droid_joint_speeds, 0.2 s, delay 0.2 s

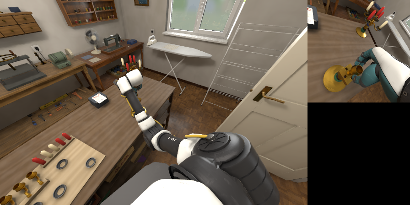R joints 36 2 92 -13 -93 20, 579 -285 210, 0 0 -100, 90 -43 0, 27, tips 14 24 124, 24 66 126, 7 67 126, -10 40 66, -22 39 59. Torso joints 442. Base. Head -37 46. Camera 57 -52 696, 55 -42 -72, -61 -79 0

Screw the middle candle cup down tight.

[-0.02, 0.00, -0.04, 0.00, 0.06, 0.01, 0.91, 0.002, 0.006, 0.000, -0.004, -0.006, -0.001, 0.001, -0.007, -0.001, 0.000, 0.000, -0.007, -0.002, 0.005, -0.005, 0.000, 0.000, 0.000, 0.00, 0.00, 0.00]
